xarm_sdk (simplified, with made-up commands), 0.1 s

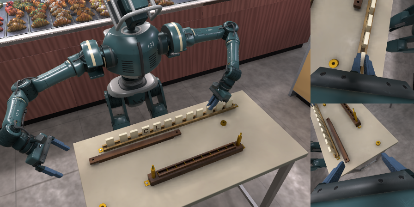R 473 -441 1036, 22 61 -76, 94 -34 0, 110. L 329 297 911, 0 -51 -86, -100 0 0, 11. Base. Camera 1137 -306 1834, -69 26 -67, 37 93 -3
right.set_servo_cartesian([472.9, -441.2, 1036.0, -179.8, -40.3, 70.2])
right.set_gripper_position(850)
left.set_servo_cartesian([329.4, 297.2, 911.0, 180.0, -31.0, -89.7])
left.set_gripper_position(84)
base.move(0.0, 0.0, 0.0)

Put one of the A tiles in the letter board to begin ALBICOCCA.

left.set_servo_cartesian([329.4, 297.2, 933.0, 180.0, -30.9, -89.7])
left.set_gripper_position(0)
base.move(-0.1, 0.1, 0.0)
